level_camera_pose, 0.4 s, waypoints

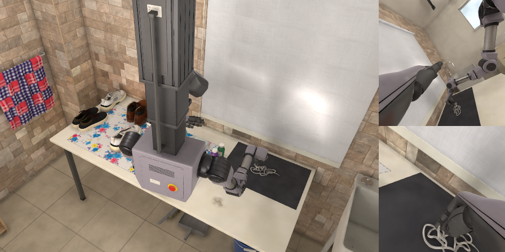R 483 1523 1441, -10 100 1, 43 4 90, 0, tips 10 48 122, 20 42 122, 5 45 63, -12 43 56, -28 40 51. L 37 1242 1434, 59 78 -21, -76 63 16, 28, tips 56 -104 74, 30 -140 101, 5 -153 102, -20 -145 97, -44 -122 86. Base. Camera 2333, 1 64 77, 100 -2 0
R621881610490600501543504590000t500500500i500500500m500500500r500500500l500500500 L509811609559578479424563516028t500500500i500500500m500500500r500500500l500500500 B500500500

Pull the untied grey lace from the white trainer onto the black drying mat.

R619886610490599499543505590000t506512495i499488494r500499501 Lt499500500i500497496l500500499
